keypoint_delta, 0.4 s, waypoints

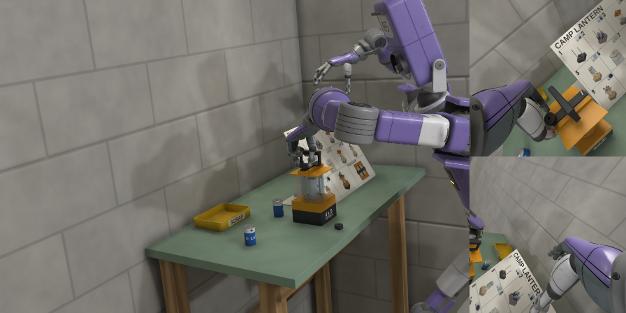R 323 252 1970, -34 94 1, -94 -34 2, 96, tips 15 -12 123, 21 106 124, 4 106 125, -13 107 122. L 169 442 1673, -1 100 -1, 70 0 -72, 19, tips 15 -23 124, 15 -70 125, 7 -44 73, -10 -40 66. Base. Camera 643, -2 23 97, 99 11 0

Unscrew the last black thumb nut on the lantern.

R500500500t500500500i500500500r500500500 L500501499480500499521500507t500494500i500505500m500500501r500500500 B500500500
